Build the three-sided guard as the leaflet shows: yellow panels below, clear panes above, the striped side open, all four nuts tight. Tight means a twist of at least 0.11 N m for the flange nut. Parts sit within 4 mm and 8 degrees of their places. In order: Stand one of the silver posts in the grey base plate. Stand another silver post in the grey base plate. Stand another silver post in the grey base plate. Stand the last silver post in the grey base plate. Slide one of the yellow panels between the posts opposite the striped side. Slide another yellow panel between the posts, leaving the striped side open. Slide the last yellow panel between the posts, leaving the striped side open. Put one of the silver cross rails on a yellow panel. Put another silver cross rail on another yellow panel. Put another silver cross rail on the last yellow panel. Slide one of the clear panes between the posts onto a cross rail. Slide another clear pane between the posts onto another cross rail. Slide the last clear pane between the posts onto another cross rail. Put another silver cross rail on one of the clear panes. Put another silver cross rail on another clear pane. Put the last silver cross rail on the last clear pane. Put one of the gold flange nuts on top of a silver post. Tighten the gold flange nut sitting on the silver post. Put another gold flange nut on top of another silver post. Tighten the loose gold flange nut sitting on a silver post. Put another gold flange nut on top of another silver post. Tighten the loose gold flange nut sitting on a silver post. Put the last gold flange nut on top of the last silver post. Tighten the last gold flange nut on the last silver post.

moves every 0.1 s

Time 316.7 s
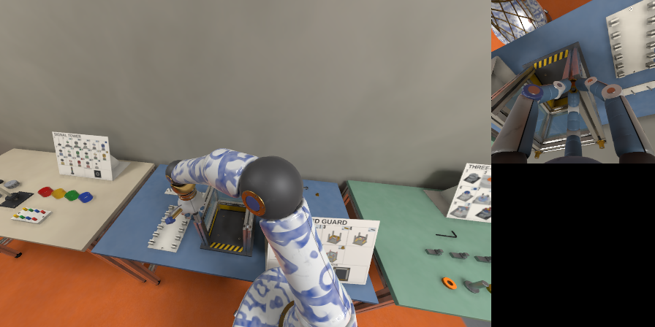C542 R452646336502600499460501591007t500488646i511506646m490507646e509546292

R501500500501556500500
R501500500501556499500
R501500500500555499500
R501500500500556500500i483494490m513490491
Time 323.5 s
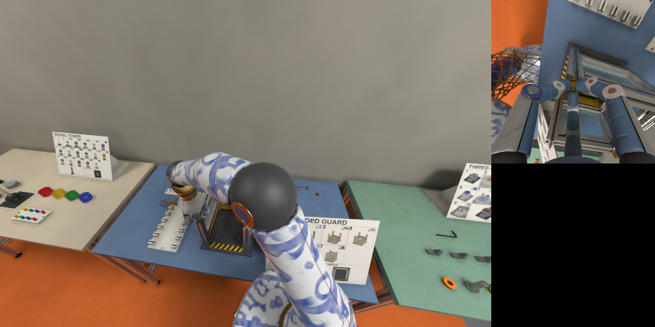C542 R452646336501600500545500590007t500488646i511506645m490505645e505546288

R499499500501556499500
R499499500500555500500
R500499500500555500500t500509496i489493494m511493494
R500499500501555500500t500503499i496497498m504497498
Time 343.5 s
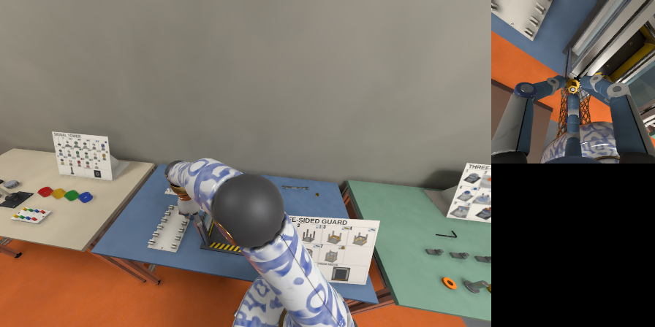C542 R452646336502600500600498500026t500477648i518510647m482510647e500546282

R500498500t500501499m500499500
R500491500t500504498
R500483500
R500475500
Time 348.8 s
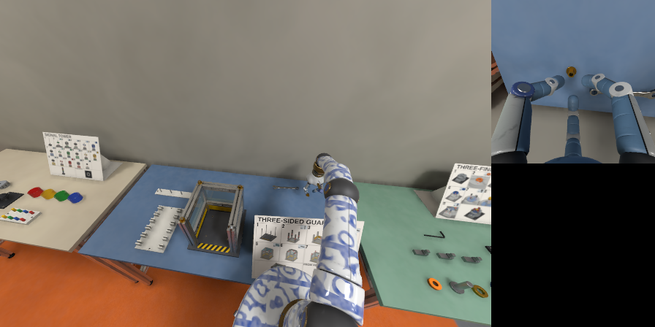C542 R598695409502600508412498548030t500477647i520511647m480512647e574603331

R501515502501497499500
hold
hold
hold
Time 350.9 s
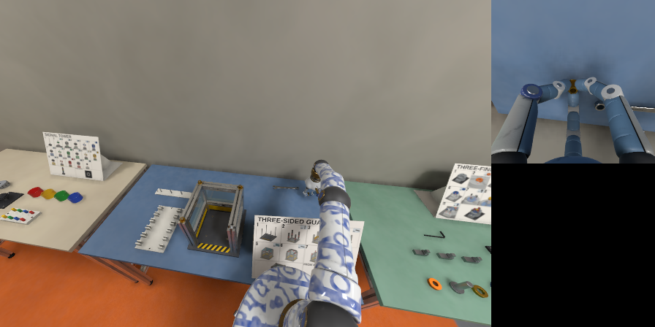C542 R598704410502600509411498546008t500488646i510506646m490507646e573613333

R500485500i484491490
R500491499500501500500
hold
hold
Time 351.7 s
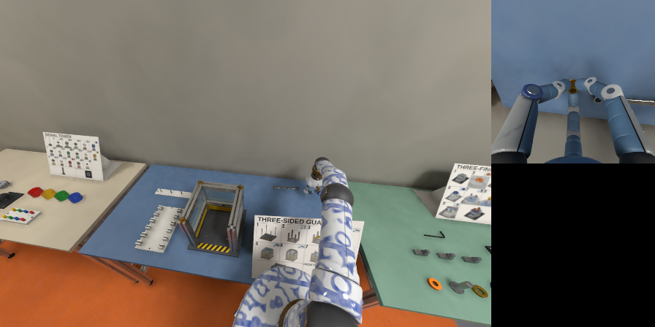C542 R598700410502600509411498546008t500488646i511506646m490507646e573608332

R485481489500491500500
R475474482500486500500
R467472475499482500500i483492490
R462471472499478500500
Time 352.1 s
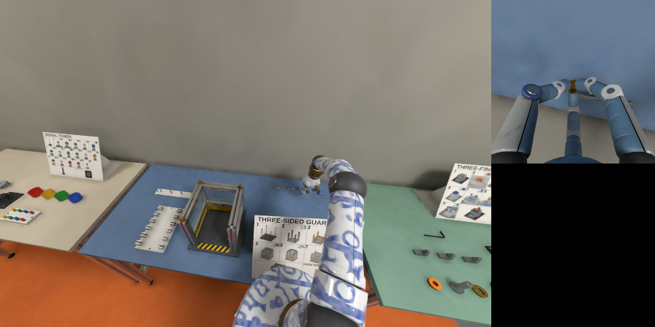C542 R588691403501600509404498529007t500488646i511506646m490507646e573588328

R461472471499475500500
R460473471499473500500
R460473471498473500500
R460472471498471500500
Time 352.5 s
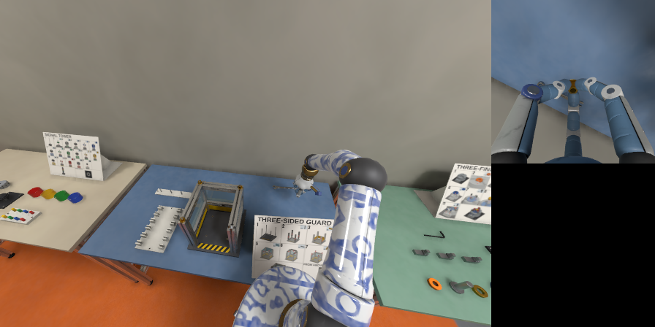C542 R572679391499600509400499491007t500488646i510506646m490507646e569569320

R461473471498470501500
R462473472498469501500
R461473472498468500500
R460473471499468500500
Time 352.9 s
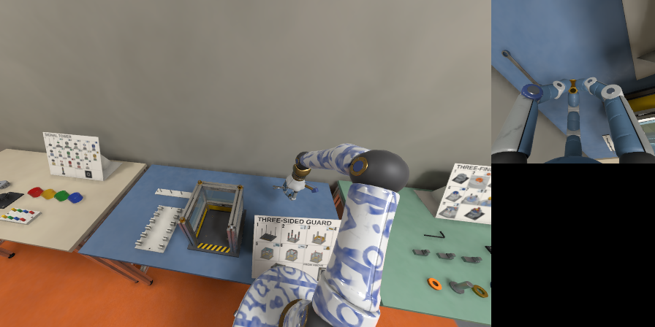C542 R555668379496600506414499449007t500488646i510506646m490507646e566556310

R461473472499468500500
R462473473498468500500
R462474473498468500500
R461473472498467501500
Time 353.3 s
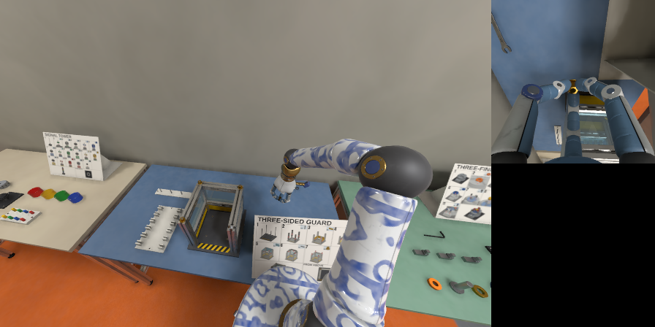C542 R539657367495600503447500415007t500488646i510506646m490507646e563548301

R460473472498467501500
R460473472499468500500i482492489m514490491
R460473472499469500500
R460472472499469500500
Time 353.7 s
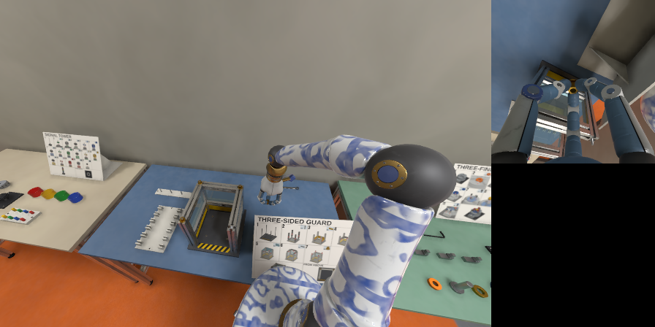C542 R522645355495600500491499400007t500488646i510506646m490506646e558541293

R460473472498470500500
R460474471498472500500
R459475471498473501500
R458478470499475501500
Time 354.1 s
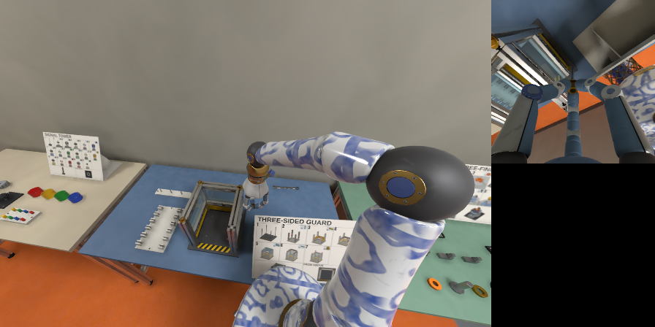C542 R505634342496600497532498405007t500488646i510506646m490506646e553537287

R457484470499477500500e492498498
R459499471499479500500e496504512
R465514475499482501500e496509521
R478523485499487501500e496510521
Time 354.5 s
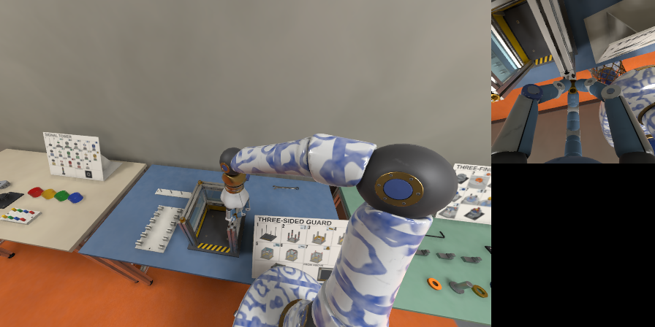C542 R488634330498600495559497420007t500488646i510506646m490506646e549538289

R490523493499493501500
R497515498
hold
hold
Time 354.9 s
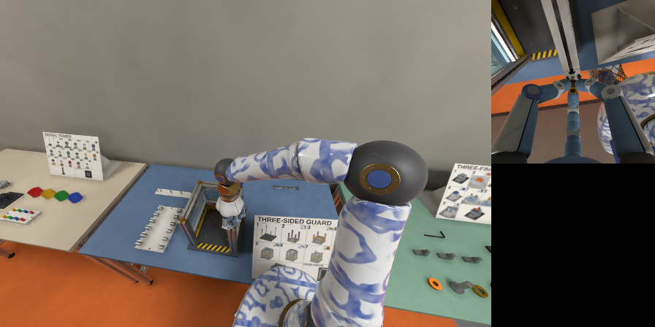C542 R486640328498600494564497424007t500488646i510506646m489506646e549540294

R500500500
Rt501510495m515492491
hold
hold
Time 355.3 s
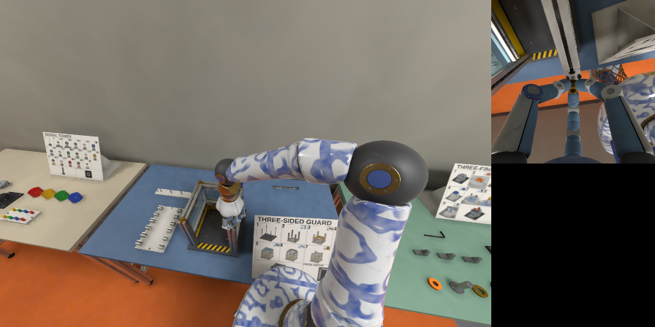C542 R486640328498600494564497424008t500488646i510506646m490507646e549540294

R500501499
R500503498
R500505499
R501505500
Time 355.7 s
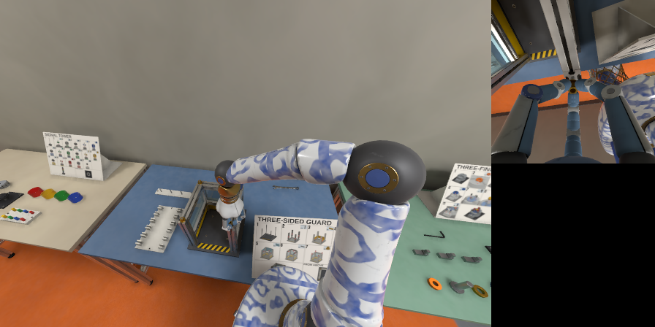C542 R486642328498600494564497424008t500488646i510506646m490507646e548540295

R501505500
R500504500
R499504500
R500503500
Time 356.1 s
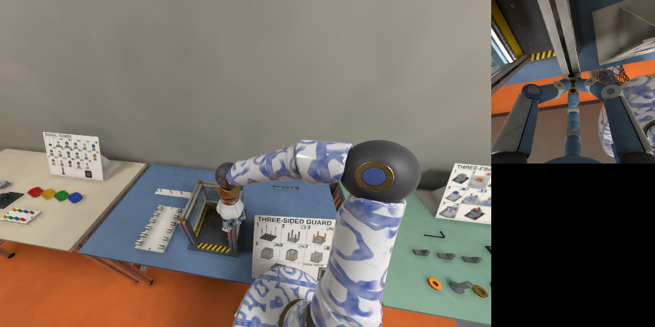C542 R486644328498600494564497424008t500488646i510506646m490507646e548541296

hold
hold
hold
R500501500500499499500
R500503500499499498500
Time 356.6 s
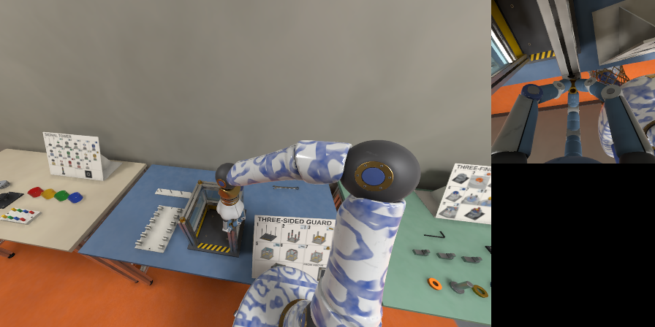C542 R486644328498600494565497424008t500488646i510506646m490507646e548541296

R500503501499500497500
R500503501499500497500
R500501500503500499500
R500501499507504500500
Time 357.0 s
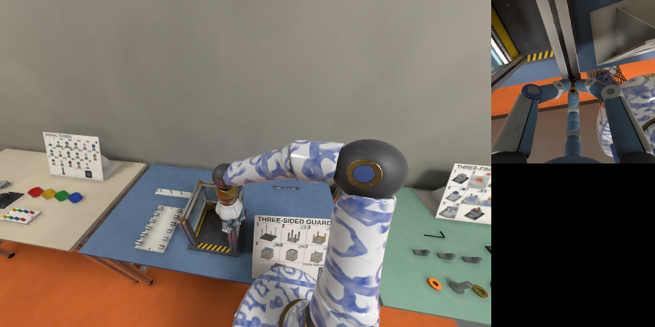C542 R486645328501600494565495424008t500488646i510506646m489507646e546542297

R501501499506524500500
R501501500502545500500
R501501501501556500500
R501501500501558499500
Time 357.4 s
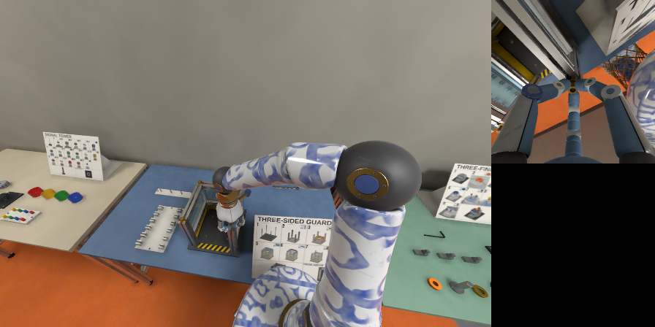C542 R486645328500600499516499401008t500488646i510506646m490508646e542538290

R501501500501559499500
R501501500500559499500
R501501500500559499500
R501501500500559499500
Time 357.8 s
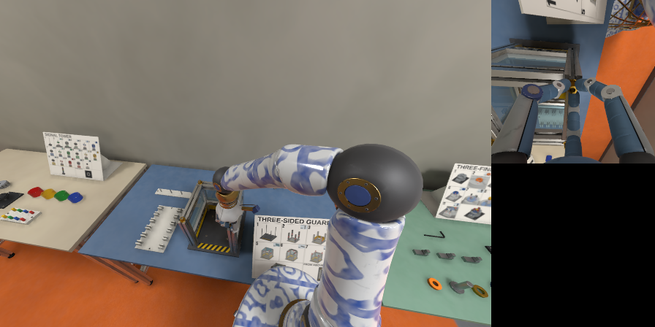C542 R486645328500600499436499423008t500488646i510506646m490508646e537536286

R501501500500559499500
R501501500500558499500t501511495i482493489m514490491
R501501500500558499500
R501501499500559499500
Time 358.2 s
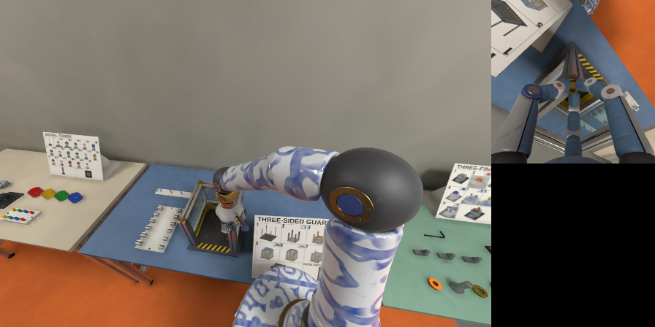C542 R486645328500600499400500498008t500488646i510506646m490507646e534535283

R501501499500558499500
R501501499499558499500
R501501499499559499500
R501501499499558499500
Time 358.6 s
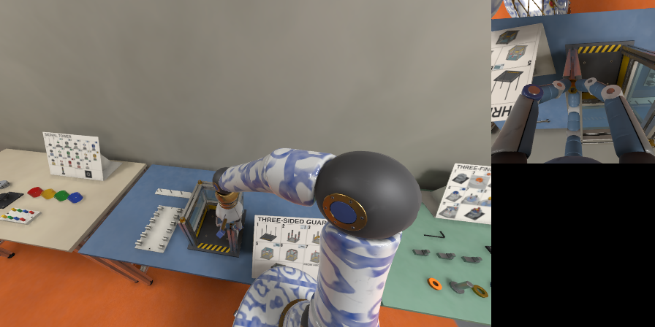C542 R486645328500600500433500574008t500488646i510506646m490508646e532535280

R501501499500558500500t501510494m514489491
R501501499500558500500
R500501499499559500500
R500501499499559500500
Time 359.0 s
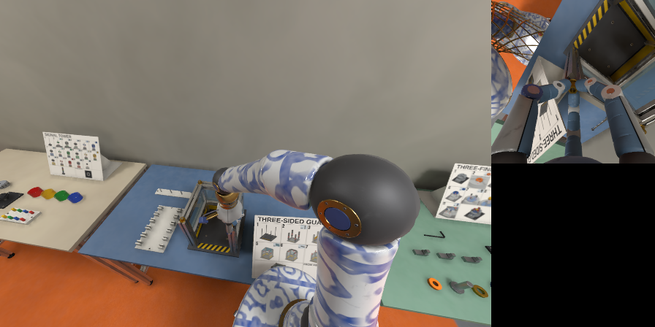C542 R486645328500600500511500599008t500488646i510506646m490507646e530534279

R500501499500558499500
R500501499500559499500
R500501499500558500500
R500500499500559500500
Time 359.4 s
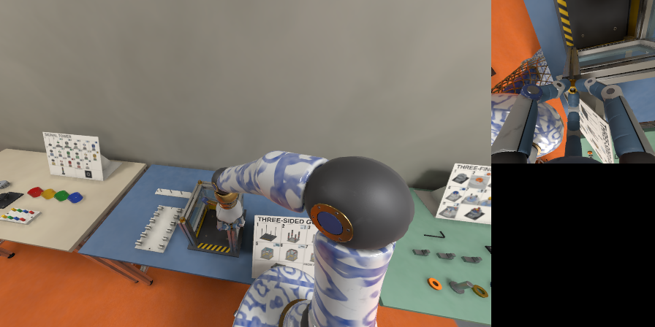C542 R486645328501600500582499557008t500488646i510506646m490507646e528534278

R500501499500558500500
R500501499500559500500t501508496i486494492m510491494
R500500500500558500500t500503499i495498498m504497498
R500500500500554500500t500499500i500501500m499500500
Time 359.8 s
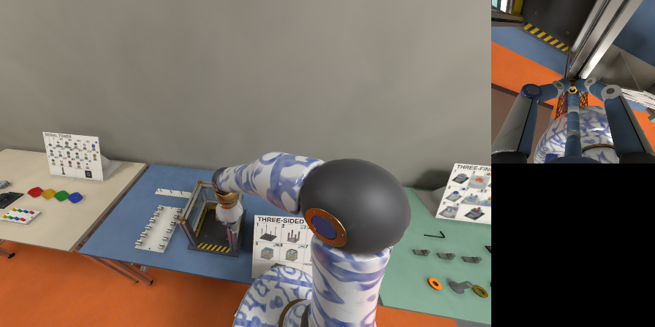C542 R486645328501600499597499474008t500487646i510506646m489507646e526534277

R500500500500534500500t500499500i501501500m499501500
R500500500500513500500t500498500i502501500m498501500
Rt500498500i502501500m498501500
Rt500497500i503502500m497502500
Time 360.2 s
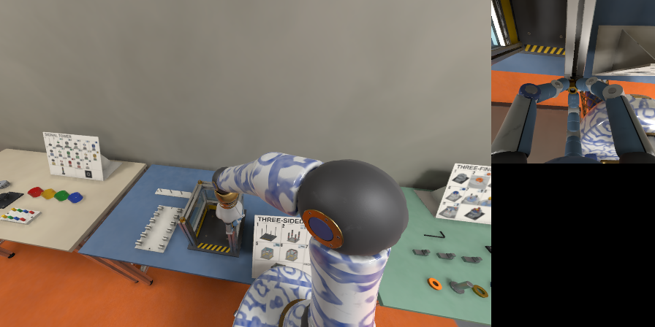C542 R486645328501600499584499446013t500485646i512507646m488508646e526534276

Ri503502500m498501500
R500500500501496500500m498501500
R500498500501476500500t500499500i502501500
R500496499500456501500m498500500
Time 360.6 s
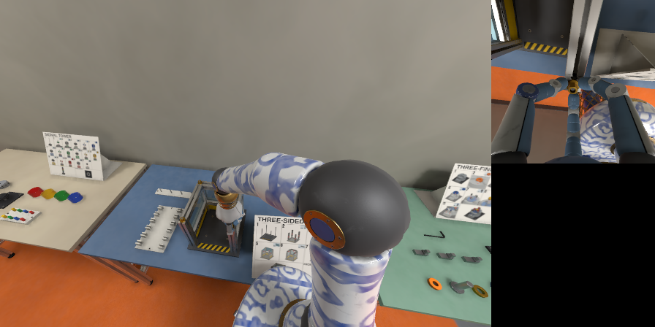C542 R486645328501600500591499459019t500482647i515509646m485509646e526534276

R500497500499446501500
R500499500500444500500
R500500500500444500500
R500500499499444501500
